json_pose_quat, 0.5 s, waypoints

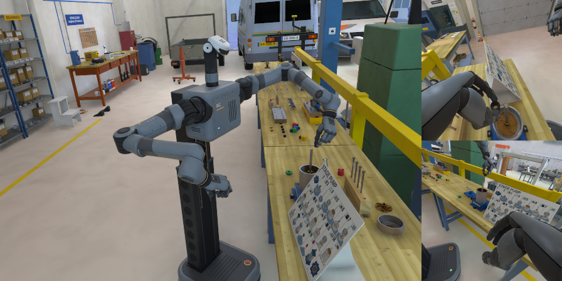R 332 -381 283, -32 27 -91, 64 77 0, 24, tips 17 26 124, 25 67 125, 6 67 125, -13 40 66. L 516 208 309, -36 -25 -90, -70 71 7, 7, tips 17 -29 123, 25 -62 125, 6 -45 63, -14 -43 56. Base. Camera 977 -1193 933, -58 72 -38, 79 60 -7
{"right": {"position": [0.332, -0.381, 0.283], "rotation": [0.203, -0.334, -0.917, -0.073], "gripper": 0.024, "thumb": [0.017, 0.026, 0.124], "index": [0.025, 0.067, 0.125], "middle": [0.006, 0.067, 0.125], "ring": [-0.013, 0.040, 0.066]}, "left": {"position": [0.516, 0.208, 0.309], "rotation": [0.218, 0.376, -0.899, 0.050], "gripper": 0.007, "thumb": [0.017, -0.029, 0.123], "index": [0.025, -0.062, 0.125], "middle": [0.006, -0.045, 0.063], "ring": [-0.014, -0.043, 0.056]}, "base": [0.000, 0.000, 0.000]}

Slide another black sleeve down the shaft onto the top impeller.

{"right": {"index": [0.025, 0.068, 0.125], "middle": [0.006, 0.068, 0.125], "ring": [-0.013, 0.040, 0.067]}, "left": {"position": [0.499, 0.189, 0.300], "rotation": [0.222, 0.378, -0.898, 0.041], "gripper": 0.000, "thumb": [0.018, -0.036, 0.122], "index": [0.025, -0.055, 0.123], "ring": [-0.013, -0.043, 0.056]}}
